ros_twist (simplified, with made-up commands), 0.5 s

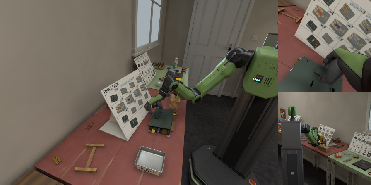R 558 -309 63, -10 20 -98, 60 -77 -22, 28, tips 15 25 124, 23 66 125, 7 70 125, -10 42 56. Base. Camera 1015 194 550, -48 -75 -45, -85 53 3

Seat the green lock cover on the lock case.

twist: {linear: {x: 0.000, y: -0.001, z: -0.020}, angular: {x: 0.00, y: -0.02, z: 0.00}}
gripper: {position: 0.008}
thumb: {thumb_x: -0.004, thumb_y: -0.029, thumb_z: 0.015}
index: {index_x: 0.002, index_y: 0.004, index_z: 0.006}
middle: {middle_x: 0.001, middle_y: 0.001, middle_z: 0.008}
ring: {ring_x: 0.000, ring_y: -0.002, ring_z: 0.019}
cmd_vel: {linear: {x: 0.000, y: 0.000}, angular: {z: 0.000}}
